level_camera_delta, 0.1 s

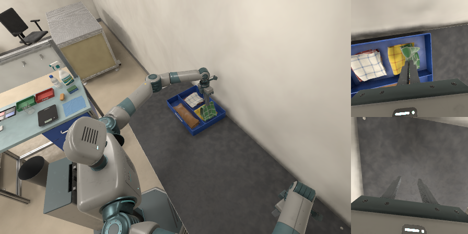R 369 1011 205, 0 100 0, -86 0 -51, 59. L 106 1028 953, 8 99 -14, 50 -16 -85, 4. Base. Camera 1150, -10 77 63, 99 13 0

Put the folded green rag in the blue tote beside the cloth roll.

R500500500 L493508512496500497502 B500500500
